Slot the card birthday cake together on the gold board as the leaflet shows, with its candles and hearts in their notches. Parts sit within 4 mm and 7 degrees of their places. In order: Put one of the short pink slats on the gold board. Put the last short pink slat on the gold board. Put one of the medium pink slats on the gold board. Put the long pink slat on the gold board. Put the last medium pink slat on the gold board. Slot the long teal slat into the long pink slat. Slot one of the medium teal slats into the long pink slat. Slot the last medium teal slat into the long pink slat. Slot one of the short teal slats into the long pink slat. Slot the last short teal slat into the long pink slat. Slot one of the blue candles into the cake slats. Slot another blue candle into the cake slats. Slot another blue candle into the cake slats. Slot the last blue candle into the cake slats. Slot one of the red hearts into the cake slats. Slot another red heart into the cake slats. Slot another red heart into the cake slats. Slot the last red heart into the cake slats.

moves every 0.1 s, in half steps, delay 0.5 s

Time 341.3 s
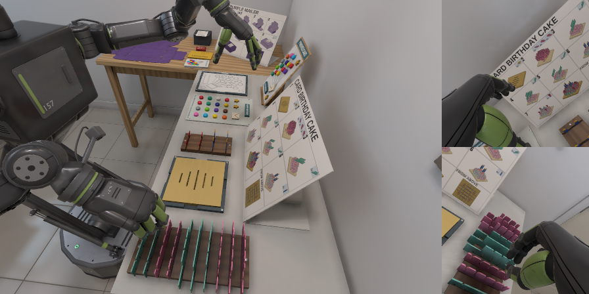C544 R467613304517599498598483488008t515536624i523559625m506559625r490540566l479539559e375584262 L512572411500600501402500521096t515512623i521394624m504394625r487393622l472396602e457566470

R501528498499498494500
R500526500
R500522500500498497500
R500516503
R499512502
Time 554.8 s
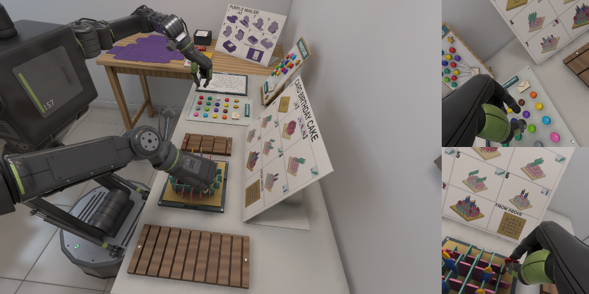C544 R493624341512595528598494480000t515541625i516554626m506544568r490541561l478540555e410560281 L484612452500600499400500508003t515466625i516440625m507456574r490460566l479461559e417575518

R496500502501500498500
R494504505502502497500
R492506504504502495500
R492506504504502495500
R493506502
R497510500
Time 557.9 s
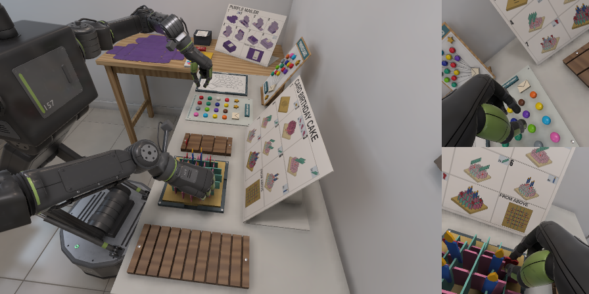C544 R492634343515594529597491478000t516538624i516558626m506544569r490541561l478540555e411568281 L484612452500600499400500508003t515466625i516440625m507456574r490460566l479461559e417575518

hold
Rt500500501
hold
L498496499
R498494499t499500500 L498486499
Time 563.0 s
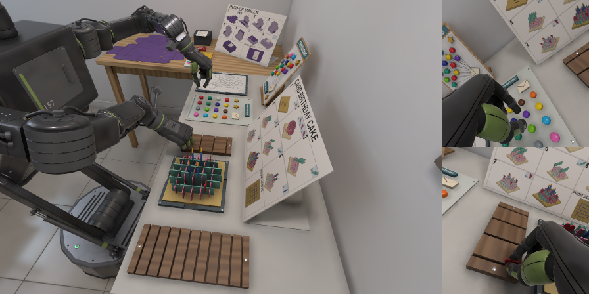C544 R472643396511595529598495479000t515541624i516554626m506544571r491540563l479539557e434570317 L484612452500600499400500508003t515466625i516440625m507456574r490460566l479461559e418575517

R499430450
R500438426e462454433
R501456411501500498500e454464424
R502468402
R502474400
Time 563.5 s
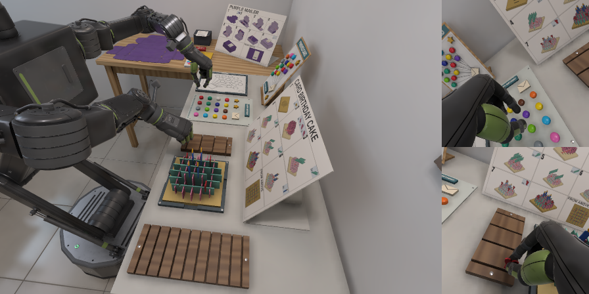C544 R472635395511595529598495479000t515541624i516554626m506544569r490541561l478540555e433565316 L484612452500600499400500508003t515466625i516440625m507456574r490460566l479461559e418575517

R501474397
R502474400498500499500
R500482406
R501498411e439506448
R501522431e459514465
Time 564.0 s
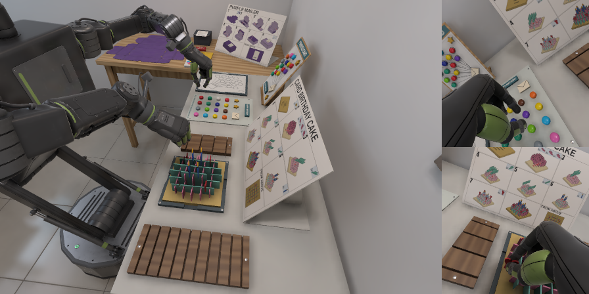C544 R473621376511595529598495480000t515541624i516554626m506544569r490541561l478540555e422555296 L484612451500600499400500508003t515466625i516440625m507456574r490460566l479461559e417575517

R500544456
R500550480
R498542493
R497528498
hold
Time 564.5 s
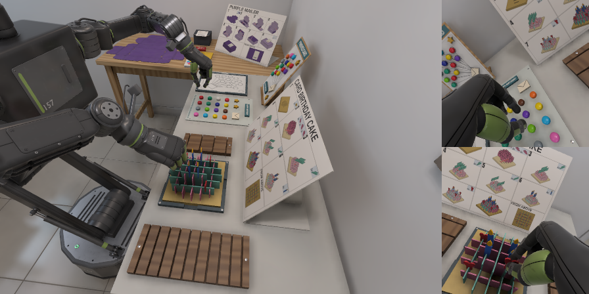C544 R473617350511595530598495480000t515541624i516554626m506544569r490541561l478540555e404554278 L484612452500600499400500508003t515466625i516440625m507456574r490460566l479461559e417575518

R498500499
hold
hold
R498502503500502500500
R495504506501504498500
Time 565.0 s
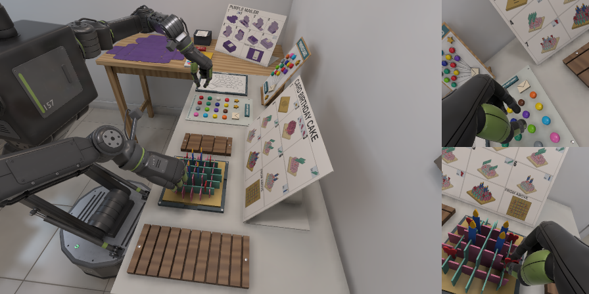C544 R473628344511595530598495480000t515541624i516554626m506544569r490541561l478540555e402561274 L484612452500600499400500508003t515466625i516440625m507456574r490460566l479461559e417575517

R495508504
R497510500
R498510499
R497510500
R496512499
R498512499
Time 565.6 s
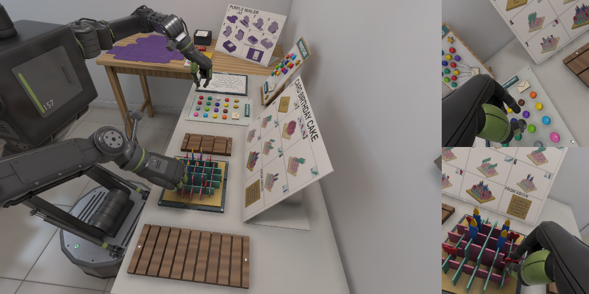C544 R473629344512595530597494478000t515541624i516554626m506544569r490541561l478540555e403562275 L484612452500600499400500508003t515466625i516440625m507456574r490460566l479461559e417575517

R498510499
R498508499
R498506499
hold
hold
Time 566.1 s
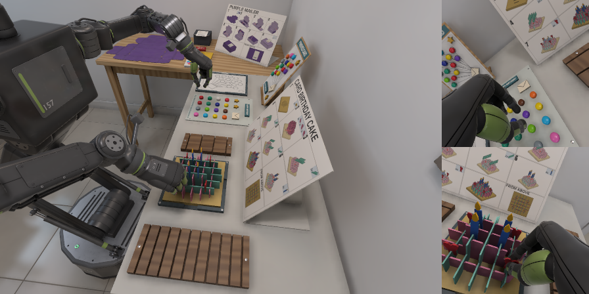C544 R473632345512595530597494478000t515541624i516554626m506544569r490541561l478540555e403564275 L484612452500600499400500508003t515466625i516440625m507456574r490460566l479461559e417575517

hold
hold
hold
hold
hold
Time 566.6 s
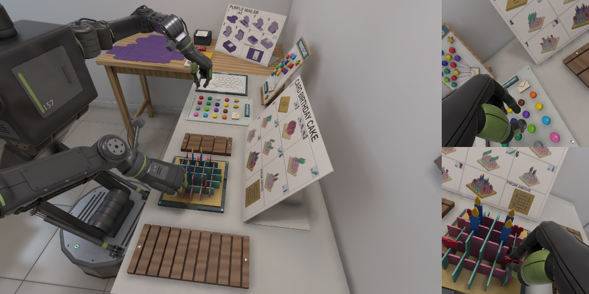C544 R473635344512595530597494478000t515541624i516554626m506544569r490541561l478540555e404566275 L484612452500600499400500508003t515466625i516440625m507456574r490460566l479461559e417575517

hold
Rt501504499m500500499r500501499
Rt500502500i500498500
Rt500499500i500501500m500500501r500500501
Rt500498500i500503500m500500501r500499501
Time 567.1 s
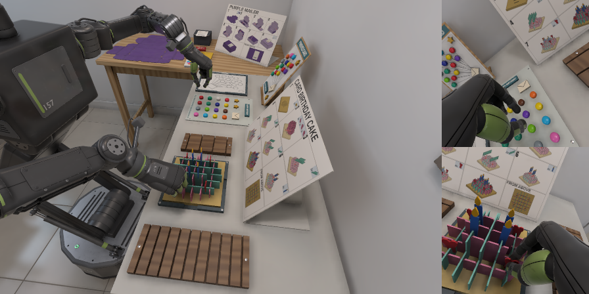C544 R473635344512595530597494478000t515541624i516554626m506544569r490541561l478540555e404566275 L484612452500600499400500508003t515466625i516440625m507456574r490460566l479461559e417575517

Rt500495499i500504499
Rt500496500i499504500
Rt500496500
hold
Rt500497500
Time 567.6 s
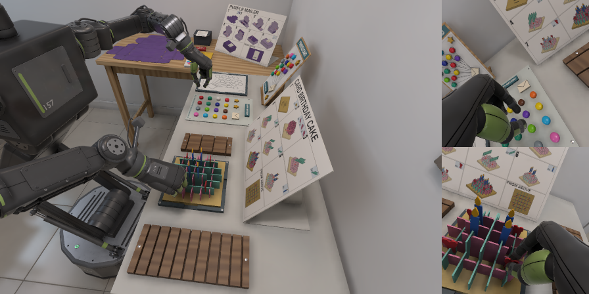C544 R473635344512595530597494478000t515540625i516555626m507544568r490541561l478540555e404566275 L484612452500600499400500508003t515466625i516440625m507456574r490460566l479461559e417575517

hold
hold
hold
Rt500499501
hold
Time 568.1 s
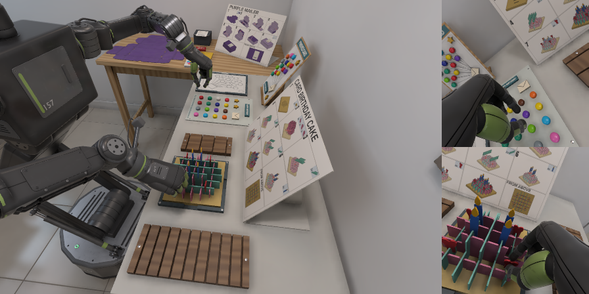C544 R473635344512595530597494478000t515536624i516559626m507544569r490540561l478540555e404566275 L484612452500600499400500508003t515466625i516440625m507456574r490460566l479461559e417575517

hold
hold
hold
hold
hold
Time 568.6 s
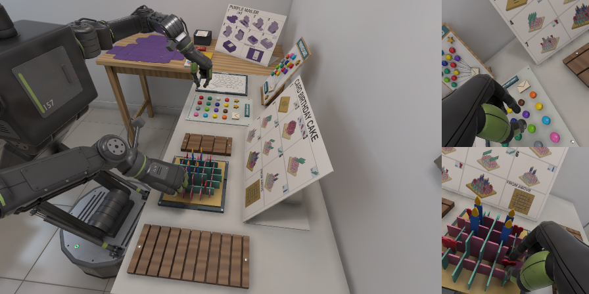C544 R473635344512595530597494478002t515535624i516559626m507544569r490540561l478540555e404566275 L484612452500600499400500508003t515466625i516440625m507456574r490460566l479461559e417575517

Rt500499500
hold
hold
hold
hold
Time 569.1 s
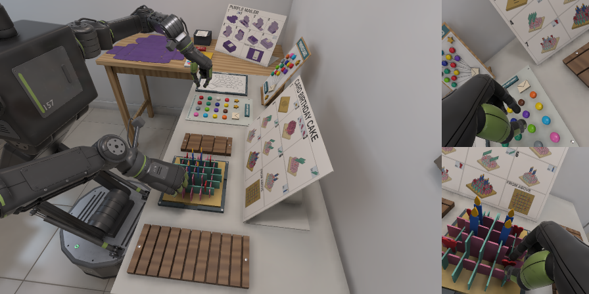C544 R473635344512595530597494478002t515535624i516559626m507544569r490540561l478540555e404566275 L484612452500600499400500508003t515466625i516440625m507456574r490460566l479461559e417575517

R496498502494500495500
R495496504488498493500
R494496508484498491500
R494496508481500489500
R495496506484500491500l500500501
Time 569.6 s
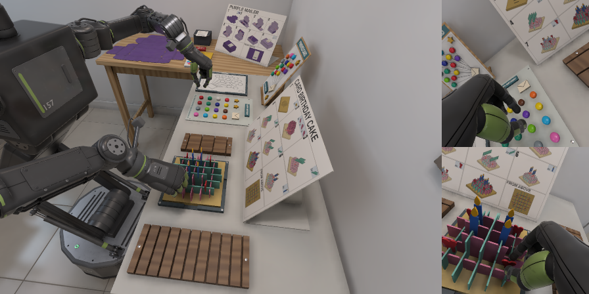C544 R473635344512595530597494478002t515535624i516559626m507544569r490540561l478540555e404566275 L484612452500600499400500508003t515466625i516440625m507456574r490460566l479461559e417575517

R496496505489500495500t500501500e515492513
R497498500495500496500t500501500m500500502r500500502l500500501
Rt500501500l500500502
Rt500499500m500499503r500500502l501499503
Rt500505500i501494500m500500504r500500503l501499503
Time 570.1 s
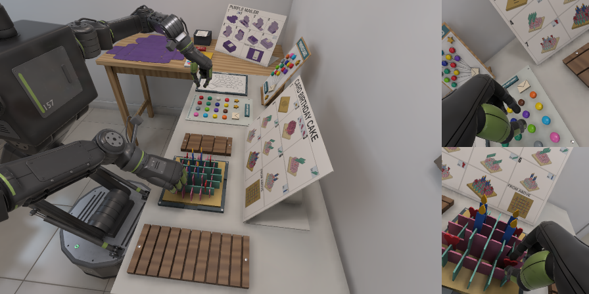C544 R473634345518597519597485480002t515535624i516559626m507544569r490540561l478540555e407566277 L484612452500600499400500508003t515466625i516440625m507456574r490460566l479461559e417575517

hold
Ri501493499
Rt500505500i501495499
Rt500502499i501495499m500500499
Rt500504498i501494498m500500497r500500498l500500498
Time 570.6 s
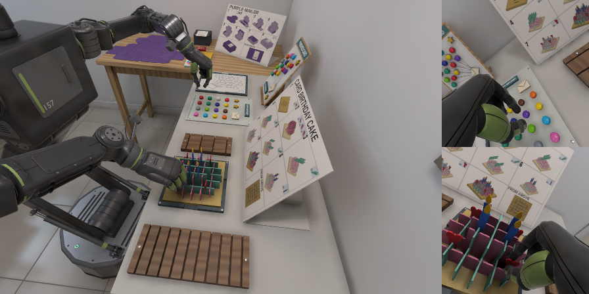C544 R472634346521597514597482481001t515535624i516559626m507544571r490540563l478540557e408565279 L484612452500600499400500508003t515466625i516440625m507456574r490460566l479461559e417575517

Rt500505498i501492498r500500497
Rm500500497l501500497
Ri501494498m500500497r500500497
hold
Rm500500498r500501498l500501499
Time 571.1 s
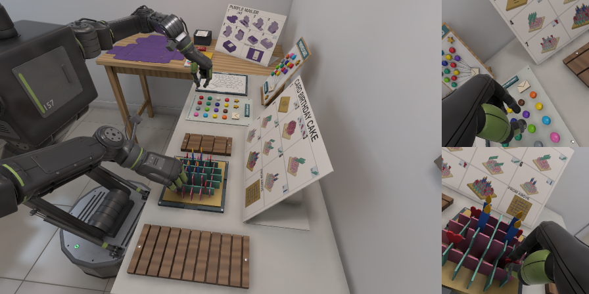C544 R472634346521597514597482481000t515540625i516554626m507544575r490540566l479539559e408565279 L484612452500600499400500508003t515466625i516440625m507456574r490460566l479461559e417575517

hold
hold
hold
R498500499
hold
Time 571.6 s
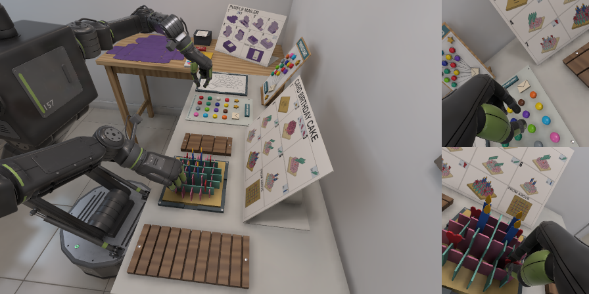C544 R472634346521597514597482481000t515540624i517553626m507544570r490540562l479539556e408565279 L484612452500600499400500508003t515466625i516440625m507456574r490460566l479461559e417575517

hold
hold
hold
hold
hold
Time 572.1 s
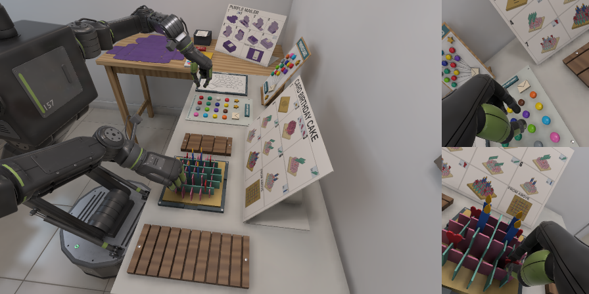C544 R472634346521597514597482481000t515540624i517553626m507544569r490541561l479540555e408565279 L484612452500600499400500508003t515466625i516440625m507456574r490460566l479461559e417575517

hold
hold
R498498496505500504500
R499498494511500508500
R502496491516500512500
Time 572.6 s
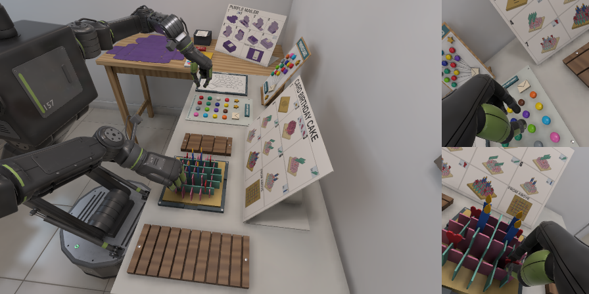C544 R473634346521597514597482481000t515540624i517553626m507544569r490541561l479540555e408565279 L484612452500600499400500508003t515466625i516440625m507456574r490460566l479461559e417575517

R502494491519500511500
R502490494516500509500t501505498l500500499
R501486496
R500482497503500502500
R498480499
R498478496
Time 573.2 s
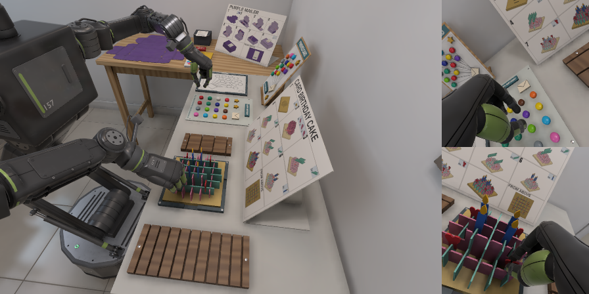C544 R473634345516597521597489480000t515540624i517553626m507544569r490541561l479540555e406564277 L484612452500600499400500508003t515466625i516440625m507456574r490460566l479461559e417575517

R498480493
hold
hold
R498498499
hold
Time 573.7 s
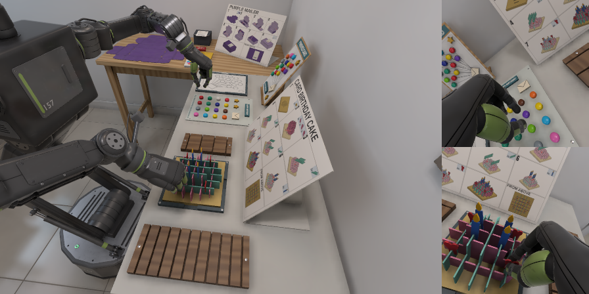C544 R473631345511595529598495479000t515540624i517553626m507544569r490541561l478540555e403562275 L484612452500600499400500508003t515466625i516440625m507456574r490460566l479461559e417575517

hold
hold
hold
hold
R499500502501504498500
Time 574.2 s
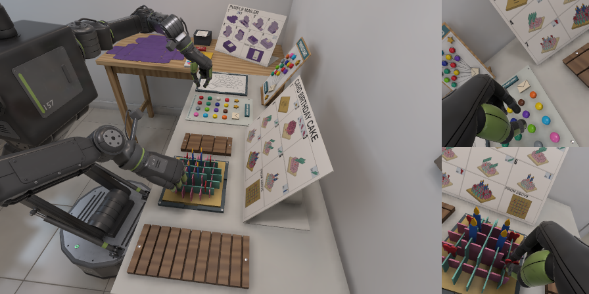C544 R473628344511595529598495479000t515540624i517553626m507544569r490541561l478540555e402561275 L484612452500600499400500508003t515466625i516440625m507456574r490460566l479461559e417575517

R499502504501508498500
R499506504500506500500t502506499
R499510502
R498512499
R497512498
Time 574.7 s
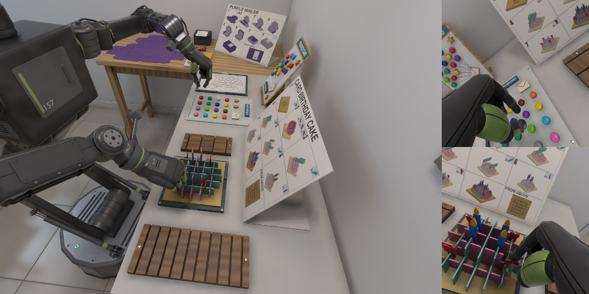C544 R473628344511595529598495479000t515540624i517553626m507544569r490541561l478540555e402561275 L484612452500600499400500508003t515466625i516440625m507456574r490460566l479461559e417575517

R497510498
R498510499
R498510499
R498510499
R498506499e503498502
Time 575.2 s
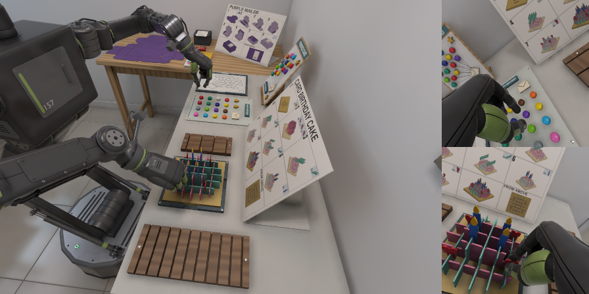C544 R473631345512595528597495476000t516540625i517553626m507544569r490541561l478540555e404563276 L484612452500600499400500508003t515466625i516440625m507456574r490460566l479461559e417575517

hold
hold
hold
Rt500503499i500497499
Rt500499500i500499500
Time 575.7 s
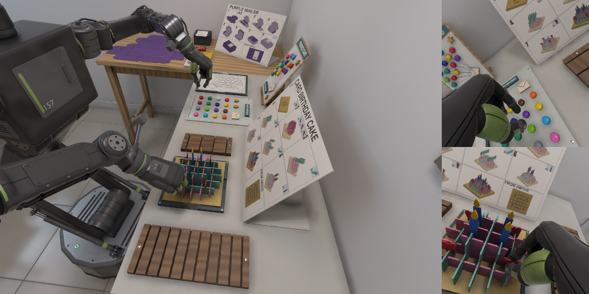C544 R473634345512595528597495476000t516540625i517553626m507544569r490541561l478540555e405565276 L484612452500600499400500508003t515466625i516440625m507456574r490460566l479461559e417575517

Rt500498500i500502500
Rt500496500i500504500
Rt500494500i499506499m500500501r500500501l500500501
Ri499509499m500500503r500500502l500500502
Rt500498500i499506499m500500504r500499503l500500503
Ri499502500m500499503r500499503l500500502
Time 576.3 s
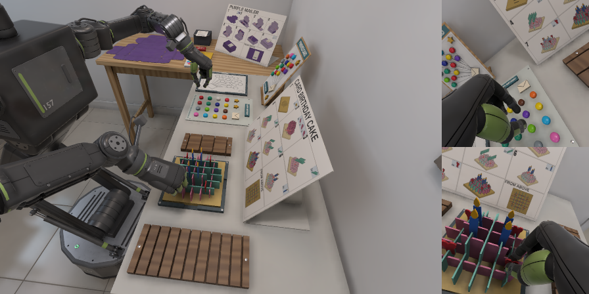C544 R473634345512595528597495476000t516539625i516554626m507544569r490541561l478540555e405564276 L484612452500600499400500508003t515466625i516440625m507456574r490460566l479461559e417575517

Ri500499500m500500502r500500502l500500502
Rt499501500m500500502r500500502
Rr500500502
hold
Rl501499501
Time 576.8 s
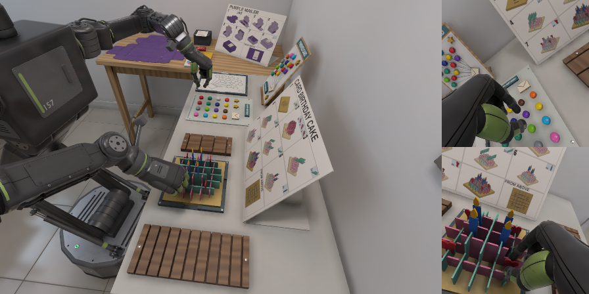C544 R473634345512595528597495476003t516534625i516560625m507544571r490541563l478540556e405564276 L484612452500600499400500508003t515466625i516440625m507456574r490460566l479461559e417575517

hold
hold
hold
hold
hold
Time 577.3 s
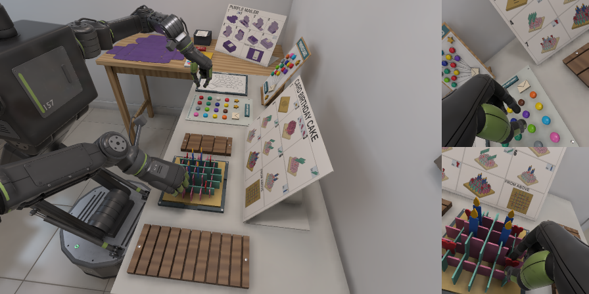C544 R473634345512595528597495476002t515534625i516559625m507544574r490540566l478540558e405564276 L484612452500600499400500508003t515466625i516440625m507456574r490460566l479461559e417575517

hold
hold
hold
hold
R498492499
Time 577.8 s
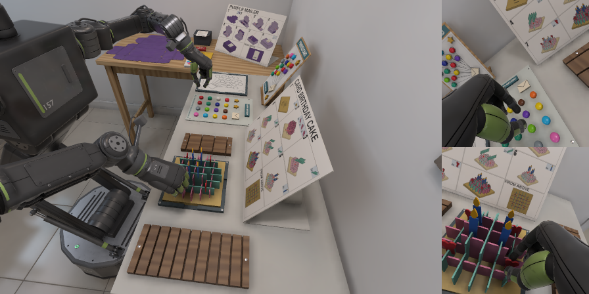C544 R473634345512595528597495476002t515535625i516559625m507544574r490540566l479539559e405564276 L484612452500600499400500508003t515466625i516440625m507456574r490460566l479461559e417575517

R498484499
R498480499
R497482498
R498480499
R503478500
R520476500496498499500
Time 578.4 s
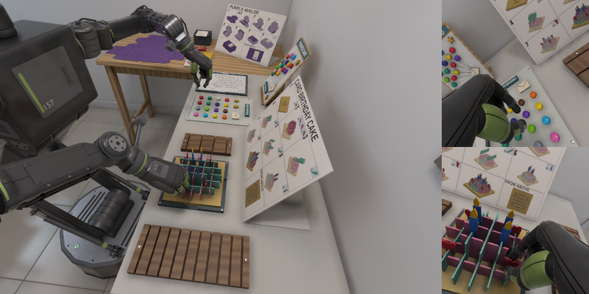C544 R473634345512595528597495476002t515535625i516559625m507544574r490540566l479539559e405564276 L484612452500600499400500508003t515466625i516440625m507456574r490460566l479461559e417575517

R540478500490498500500
R563490499487496501500
R576504498486494499500
R563514499486496499500
R540516500490498500500e529500528
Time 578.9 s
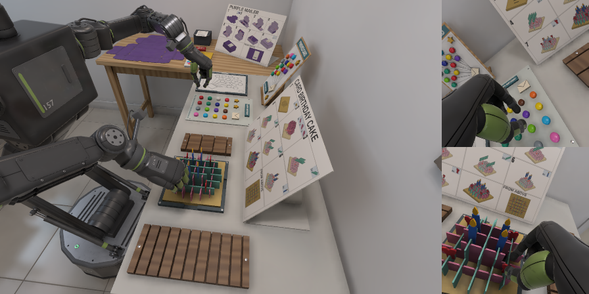C544 R474629344512595528597495476002t515535625i516559625m507544574r490540566l479539559e404561276 L484612452500600499400500508003t515466625i516440625m507456574r490460566l479461559e417575517

R520528497496500499500t503508498e517510515
R511540495t504514497e513518509
R506548495t505518496e507526500
R505554496t504515497i500496500e509528502
R505556496t503511498e509530502
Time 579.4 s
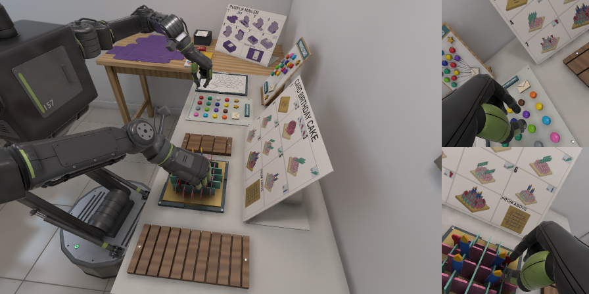C544 R490627344511598518598492480009t513527626i516559625m507544574r490540566l479539559e413558285 L484612452500600499400500508003t515466625i516440625m507456574r490460566l479461559e417575517

Rt503508499i500496500
Rt503506499i500495500
Rt503501500i500496500
Rt501504499i499504501m500500499r500500499
Rm500500497r500500497l500500498
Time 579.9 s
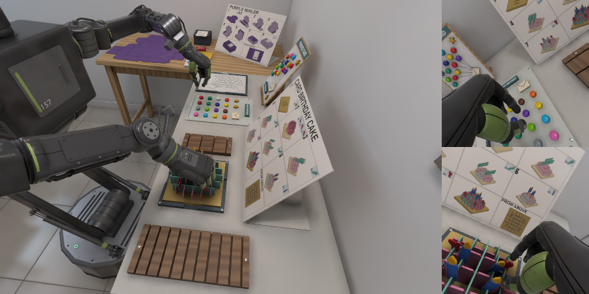C544 R491627344511598517598492481016t512521625i516559625m507544574r490540566l479539559e415558287 L483611452500600499400500508003t515466625i516440625m507456574r490460566l479461559e418575517

hold
Rm500500497r500500497l500500497
Rm500500497r500501498l500501498
Rr500501498l500501498
hold
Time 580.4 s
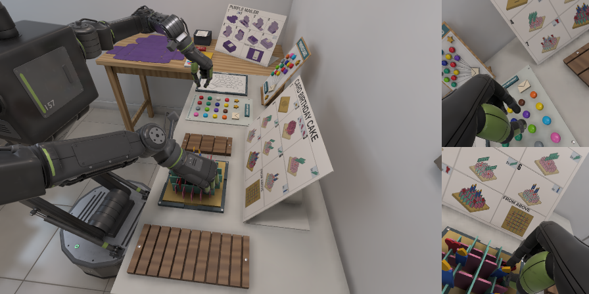C544 R494631344512598516598491481002t515527624i518545623m507544574r490540566l479539559e416560287 L484612452500600499400500508003t515466625i516440625m507456574r490460566l479461559e417575518

Rm500500499r500501499
hold
hold
hold
hold
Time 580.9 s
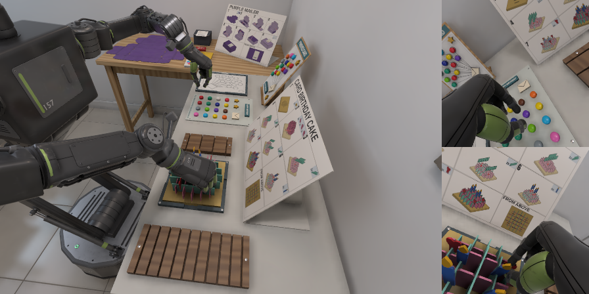C544 R493631344513598516598490481000t515531623i517548623m507544570r490540562l479540556e416560287 L484612452500600499400500508003t515466625i516440625m507456574r490460566l479461559e417575517

hold
hold
hold
hold
hold
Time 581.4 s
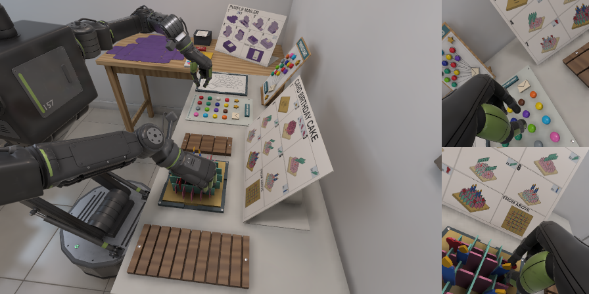C544 R493631344513598516598490481000t515531623i517548623m507544568r490541561l478540555e416560287 L484612452500600499400500508003t515466625i516440625m507456574r490460566l479461559e417575517

hold
hold
hold
hold
hold
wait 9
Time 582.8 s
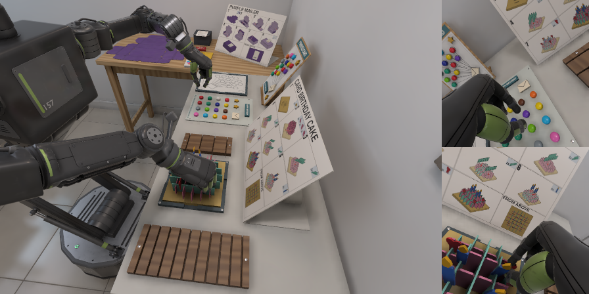C544 R493631344513598516598490481000t515531623i517548623m507544568r490541561l478540555e416560287 L484612452500600499400500508003t515466625i516440625m507456574r490460566l479461559e418575517

hold
hold
hold
hold
hold
hold
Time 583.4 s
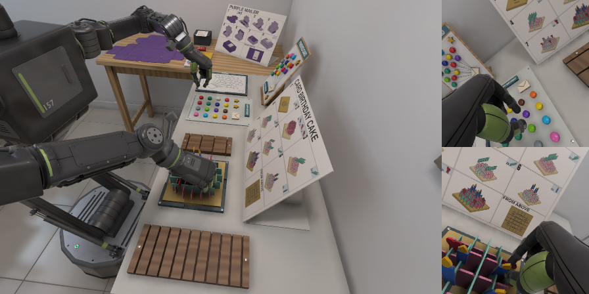C544 R493631344513598516598490481000t515531623i517548623m507544568r490541561l478540555e416560287 L484612452500600499400500508003t515466625i516440625m507456574r490460566l479461559e418575517

hold
hold
hold
hold
hold
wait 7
